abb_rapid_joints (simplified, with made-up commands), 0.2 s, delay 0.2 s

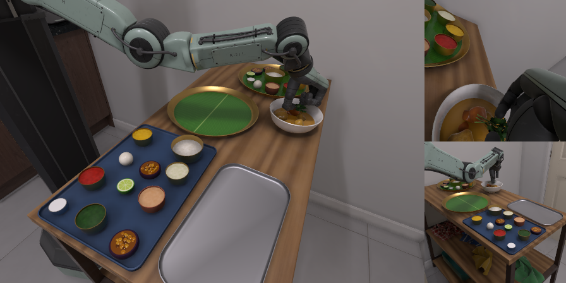R joints -32 55 48 21 -72 -35, 704 485 73, -1 0 -100, 41 91 0, 13, tips 22 32 129, 24 76 130, 8 52 85, -13 49 75. Torso joints 612. Base. Camera 874 -172 456, -46 60 -65, 77 63 4
MoveAbsJ [-31.5,54.8,48.1,21.0,-72.3,-34.9], v10, fine, tool0;
g_MoveTo 12.7;
Set_thumb [22.4,32.4,128.8];
Set_index [23.5,76.1,130.3];
Set_middle [7.9,52.3,85.2];
Set_ring [-13.3,48.9,75.5];
Set_torso [611.8];
Set_base [0.0,0.0,0.0];

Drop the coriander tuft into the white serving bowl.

MoveAbsJ [-31.6,54.8,47.9,21.1,-71.7,-35.0], v10, fine, tool0;
g_MoveTo 11.7;
Set_thumb [22.4,31.9,128.1];
Set_index [23.3,75.2,130.6];
Set_middle [7.9,52.3,86.0];
Set_ring [-13.3,49.1,76.2];
